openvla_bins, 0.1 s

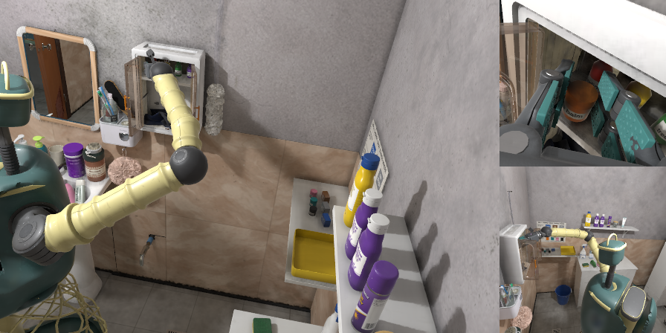R -420 -421 1678, -38 -31 87, 92 -12 36, 31. Base. Camera 2110, 11 -83 -55

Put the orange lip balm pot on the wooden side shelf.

133 135 118 128 128 128 60 128 128 128
